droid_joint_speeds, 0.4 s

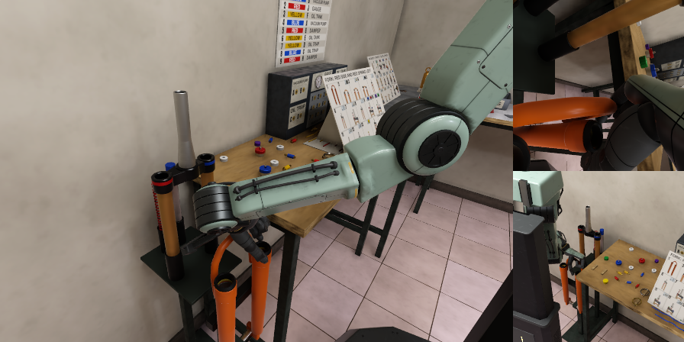R joints -28 20 54 -39 -99 80, 490 78 134, -43 -26 -86, 51 -86 0, 34, tips 18 20 149, 19 93 150, 8 53 80, -13 50 71. Torso joints 749. Base. Camera 300 551 622, 35 -80 -48, -91 -42 3

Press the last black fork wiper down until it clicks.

[0.00, -0.04, 0.16, -0.01, -0.09, -0.07, 0.70, 0.000, 0.000, 0.000, 0.000, -0.003, 0.000, 0.000, 0.000, 0.015, 0.000, -0.003, 0.013, 0.000, 0.000, 0.000, 0.000]
